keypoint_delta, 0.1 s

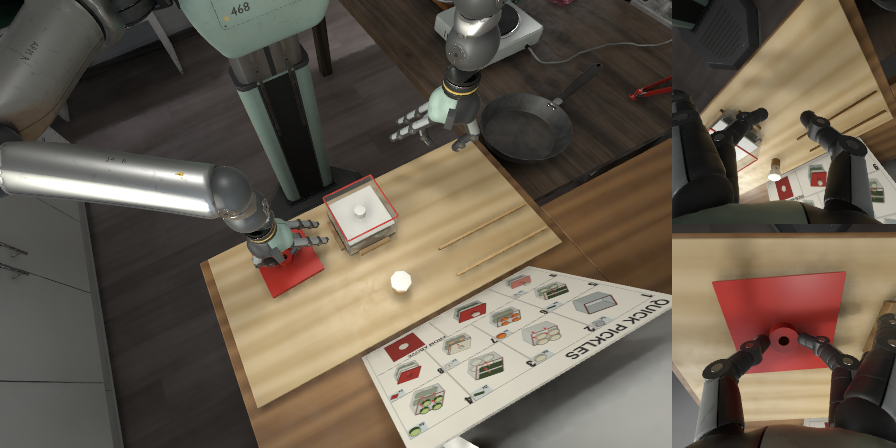R -195 718 274, 3 100 2, 86 -4 50, 31, tips 0 -25 145, 23 99 132, 0 23 146, -23 98 133. L 169 594 472, -1 100 1, 94 1 -33, 38, tips 0 29 145, 23 -101 131, 0 -27 147, -23 -103 129. Base. Camera 761, -9 90 44, 99 10 0

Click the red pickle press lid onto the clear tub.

R501489500513498508486500492t500512496i500494505m500482494r500493505 L500500500t500500500i500497498m500500500r500500501 B500500500
